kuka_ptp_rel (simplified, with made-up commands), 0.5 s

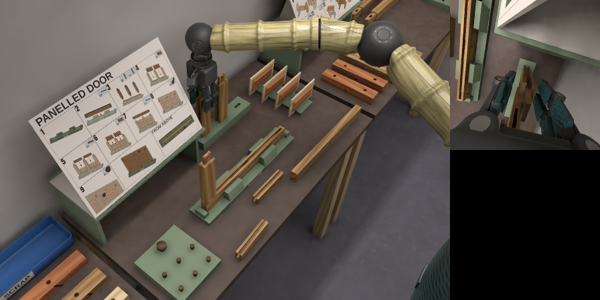R joints 111 21 58 57 -60 -82 -58, 975 -184 189, 0 0 -100, 100 -7 0, 46. Torso joints 562. Camera 285 661 1187, 38 -54 -75, -81 -58 0

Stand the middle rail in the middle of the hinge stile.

PTP_REL {A1 0.11, A2 -0.01, A3 -0.16, A4 0.27, A5 -0.14, A6 0.17, A7 0.24}
GRIP(0.0)
